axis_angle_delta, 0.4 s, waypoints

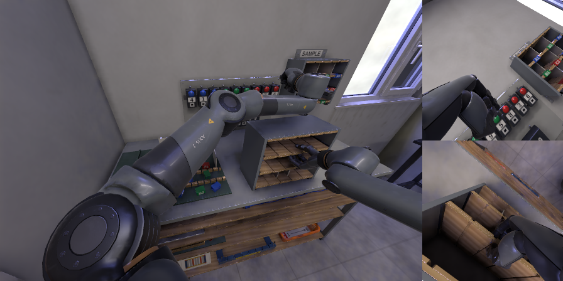R 712 131 199, 57 82 4, 5 1 -100, 8, tips 18 40 121, 25 65 125, 6 65 124, -14 64 122. L 864 292 401, 51 56 -65, -53 -38 -75, 0, tips 24 -43 81, 23 -47 124, 6 -44 75, -13 -40 67. Base. Head 44 33. Camera 115 61 549, 61 58 -54, 69 -72 0

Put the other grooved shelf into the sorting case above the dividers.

right position: 0.0 0.1 0.1; rotation: 0.29 -0.05 0.96 0.9; gripper: 1.4; thumb: 0.0 -0.3 0.0; index: 0.0 0.3 0.0; middle: 0.0 0.4 0.0; ring: 0.0 0.4 0.0
left position: 0.0 0.0 0.1; rotation: 0.07 0.96 -0.25 0.1; thumb: 0.0 -0.1 0.0; index: 0.0 0.1 0.0; middle: 0.0 0.0 0.0; ring: 0.0 0.0 0.0
base: 0.0 0.0 0.0
